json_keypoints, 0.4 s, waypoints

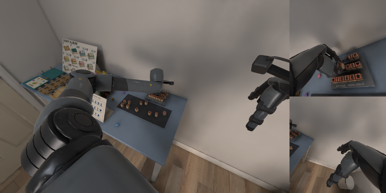R 441 -53 382, 0 0 -100, 100 0 0, 96, tips 17 -13 122, 29 106 123, 6 107 125, -18 107 121. L 629 370 72, -1 0 -100, -85 -53 1, 2, tips 17 -35 123, 25 -61 124, 6 -45 63, -14 -42 57. Camera 112 53 621, 53 45 -72, 65 -76 0
{"right": {"points": [440.7, -52.6, 502.0, 382.7, -52.6, 382.0, 498.7, -52.7, 382.0], "thumb": [16.8, -12.7, 121.9], "index": [29.1, 106.0, 123.5], "middle": [5.6, 107.0, 124.6], "ring": [-18.0, 106.8, 121.1]}, "left": {"points": [629.9, 369.5, 191.8, 619.6, 363.9, 71.9, 638.1, 375.4, 71.8], "thumb": [16.6, -34.5, 123.3], "index": [24.7, -60.7, 124.4], "middle": [5.6, -45.0, 63.5], "ring": [-13.5, -42.4, 56.7]}}

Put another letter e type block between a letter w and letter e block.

{"right": {"points": [440.6, -52.7, 502.0, 382.6, -52.7, 382.0, 498.6, -52.7, 382.0]}, "left": {"points": [626.9, 370.2, 188.7, 619.3, 364.8, 68.6, 636.1, 375.7, 68.8], "thumb": [19.6, -44.6, 120.3], "index": [23.8, -49.4, 120.5], "middle": [5.6, -45.1, 63.5], "ring": [-13.3, -41.7, 56.9]}}
